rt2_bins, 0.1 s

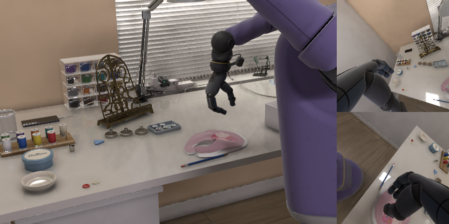R 422 -242 162, -40 -32 -86, 67 54 -51, 23, tips 17 21 106, 26 59 107, 7 59 107. L 473 -64 550, 0 0 -100, -100 0 0, 83, tips 17 11 104, 26 -92 107, 7 -92 107. Camera 91 1081 601, 35 -88 -32, -93 -36 -4

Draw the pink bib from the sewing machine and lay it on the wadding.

0 130 128 127 128 129 115 185 128 128 128 128 128 128 128 128 128 128 128 128 128 128 128 0 128 128 128 128 128 128 128 128 128
